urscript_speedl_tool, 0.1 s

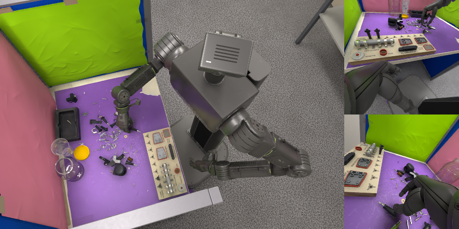R -158 1330 438, 28 96 -8, -26 -1 -97, 11, tips 13 23 105, 12 56 105, 5 37 62, -9 34 55, -18 33 50. L 191 1343 303, 8 73 68, 88 -38 30, 81, tips 13 10 103, 18 -89 104, 3 -90 105, -11 -90 102, -24 -88 86. Base. Camera 1385, 4 93 36, 100 -4 0

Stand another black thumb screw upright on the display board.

speedl(in_tool([-0.011, 0.001, -0.015, 0.07, 0.09, -0.05]), a=5) # right
rq_move(219) # right
set_thumb([0.000, 0.000, 0.000]) # right
set_index([0.000, 0.000, 0.000]) # right
set_middle([0.000, 0.000, 0.000]) # right
set_ring([0.000, 0.000, 0.000]) # right
set_little([0.000, 0.000, 0.000]) # right
speedl(in_tool([0.001, -0.004, -0.001, 0.00, 0.00, 0.00]), a=5) # left
rq_move(0) # left
set_thumb([0.000, 0.000, 0.000]) # left
set_index([0.000, 0.000, 0.000]) # left
set_middle([0.000, 0.000, 0.000]) # left
set_ring([0.000, 0.000, 0.000]) # left
set_little([0.000, 0.000, 0.000]) # left
set_base([0.000, 0.000, 0.00])
